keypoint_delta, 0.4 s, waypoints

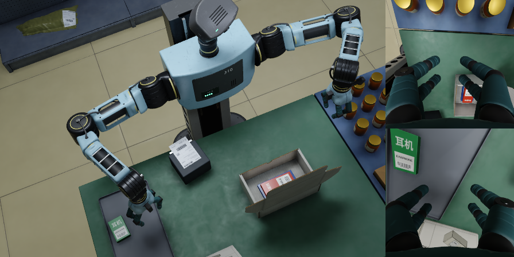R -332 1479 529, 1 100 -4, 70 2 72, 67, tips 19 -42 131, 19 42 131, -19 42 131, -19 -41 131. L 342 1388 849, 0 100 0, 40 0 -92, 32, tips 18 24 131, 19 -24 131, -19 -24 131, -19 25 131. Base. Camera 2368, -10 86 50, 99 12 0

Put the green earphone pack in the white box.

R383508470476502527516500489t500499500i500500500m500500500r500500500 L500500500502500495498500504t500499500i500500500m500499500r500500500 B500500500
